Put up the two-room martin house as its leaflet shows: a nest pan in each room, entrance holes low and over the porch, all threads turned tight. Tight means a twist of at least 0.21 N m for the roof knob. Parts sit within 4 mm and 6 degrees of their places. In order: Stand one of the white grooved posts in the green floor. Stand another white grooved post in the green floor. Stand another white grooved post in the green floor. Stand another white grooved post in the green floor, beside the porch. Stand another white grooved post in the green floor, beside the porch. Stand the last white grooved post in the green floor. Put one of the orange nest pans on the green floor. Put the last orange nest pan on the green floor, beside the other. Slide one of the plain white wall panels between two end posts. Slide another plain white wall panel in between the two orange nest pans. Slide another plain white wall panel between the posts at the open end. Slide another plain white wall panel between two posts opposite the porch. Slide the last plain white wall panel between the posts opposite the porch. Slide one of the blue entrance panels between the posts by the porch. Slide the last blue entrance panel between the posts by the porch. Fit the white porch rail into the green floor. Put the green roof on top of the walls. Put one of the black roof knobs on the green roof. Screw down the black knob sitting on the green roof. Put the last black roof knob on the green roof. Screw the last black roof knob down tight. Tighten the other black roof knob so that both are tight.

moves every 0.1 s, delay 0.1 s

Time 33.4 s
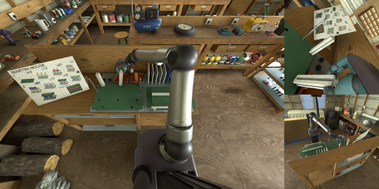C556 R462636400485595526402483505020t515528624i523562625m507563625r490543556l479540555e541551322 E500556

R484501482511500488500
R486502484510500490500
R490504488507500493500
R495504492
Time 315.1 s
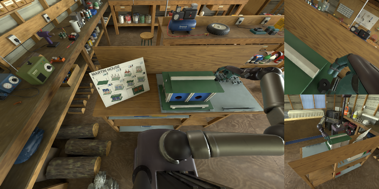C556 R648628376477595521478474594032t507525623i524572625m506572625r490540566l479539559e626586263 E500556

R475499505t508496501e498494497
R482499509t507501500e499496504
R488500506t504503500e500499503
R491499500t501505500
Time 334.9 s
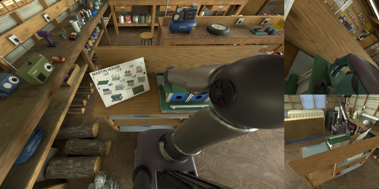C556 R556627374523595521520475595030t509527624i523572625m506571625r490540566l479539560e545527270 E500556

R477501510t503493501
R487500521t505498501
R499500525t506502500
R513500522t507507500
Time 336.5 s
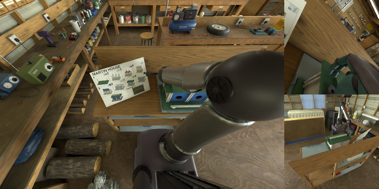C556 R549627376523595521520475595045t509512625i523572625m506571625r490540566l479539560e545527273 E500556

R523500515t505512500
R529500501t500513499
R528499488t494511499
R520499477t492505499
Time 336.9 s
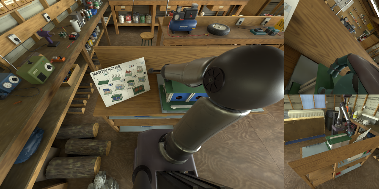C556 R554627382522595521520475595032t527525624i523572625m506571625r490540566l479539560e546528277 E500556

R508500471t490495501
R492502474t489488502
R480502481t492484503
R481501486t496483503
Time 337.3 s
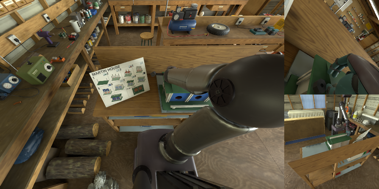C556 R556627374523595521520475595025t510532622i523572625m506571625r490540566l479539560e545527270 E500556

R487501489t502487502
R495500492t505494501
Rt505502500
Rt504505499
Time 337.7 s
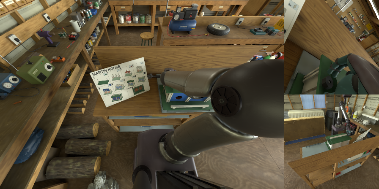C556 R552627371523595521520475595040t511516625i523572625m506571625r490540566l479539560e545527267 E500556

hold
R501499499
hold
hold
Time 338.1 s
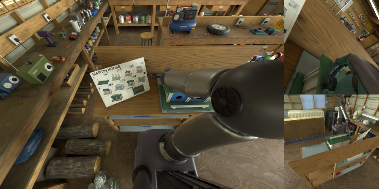C556 R552627371523595521520475595035t515521624i523572625m506571625r490540566l479539560e545527267 E500556

R502500503
R502500507
R496500513
R489500517
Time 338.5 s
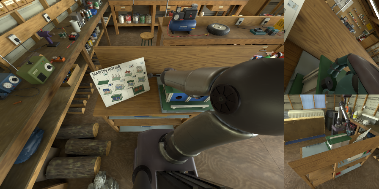C556 R552627372523595521520475595035t515521624i523572625m506571625r490540566l479539560e545527268 E500556

R491499522
R499500526t503506500
R513500523t503508500
R522500517t500510500
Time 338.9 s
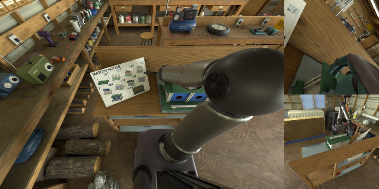C556 R549627380522595520520475595041t518516625i523572625m506571625r490540566l479539560e546527275 E500556

R522499511t497509500
R513499507t494505500
R494499501t493500500
R478499493t498497500
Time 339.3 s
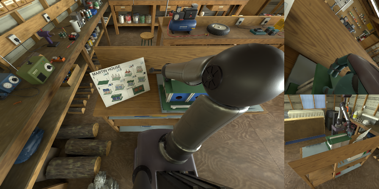C556 R555628384522595520520475595030t516527624i523572625m506571625r490540566l479539560e546528279 E500556

R474499480t500496500
R483499469t501496500
R501499465
R515500469
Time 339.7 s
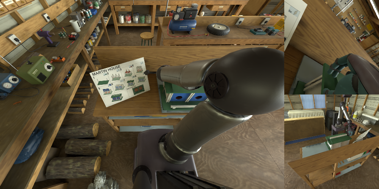C556 R548627377523595521520475595034t515522624i523572625m506571625r490540566l479539560e545527275 E500556

R517500479
hold
hold
hold
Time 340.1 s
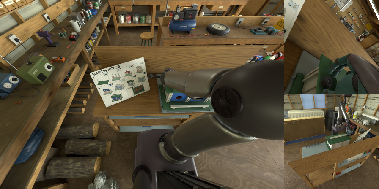C556 R552627371523595521520475595035t515522624i523572625m506571625r490540566l479539560e545527267 E500556

R501500500
hold
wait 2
Re505500500
hold
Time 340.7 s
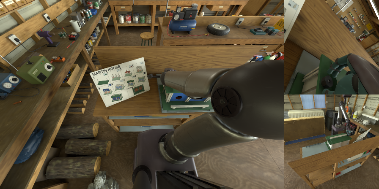C556 R552627371523595521520475595035t515522624i523572625m506571625r490540566l479539560e545527267 E500556

hold
hold
Re506500501
hold
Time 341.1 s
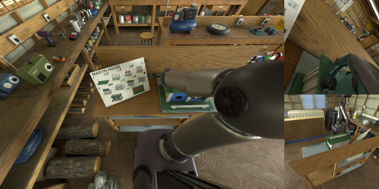C556 R552627371523595521520475595035t515522624i523572625m506571625r490540566l479539560e546527267 E500556

hold
Re508501501
hold
Re510501501
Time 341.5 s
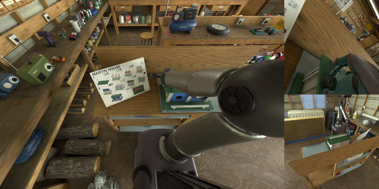C556 R552627371523595521520475595035t515522624i523572625m506571625r490540566l479539560e548527267 E500556

hold
Re512501501
R501500499499496500500
R501500499498492501500
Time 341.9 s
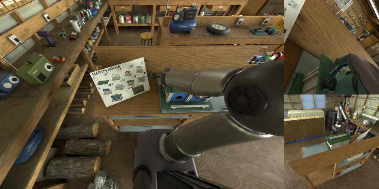C556 R552627371523595521520475595035t515522624i523572625m506571625r490540566l479539560e551527268 E500556

R501501499496487501500
R501501499494483502500
R502501500494481502500e506500497
R502501501495481502500
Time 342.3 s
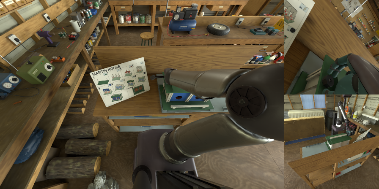C556 R552628371518597518505481598035t515522624i523572625m506571625r490540566l479539560e551527266 E500556

R502500501495481502500
R502500501495480502500
R502499501494479502500
R502499501494478503500
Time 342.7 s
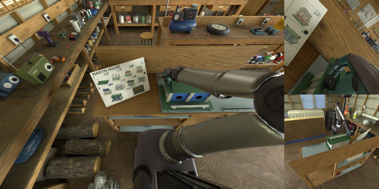C556 R552629371513598516485486598035t515522624i523572625m506571625r490540566l479539560e565529266 E500556

R502499500494478503500
R502500500494478502500
R501501500494479502500
R500502501494478502500
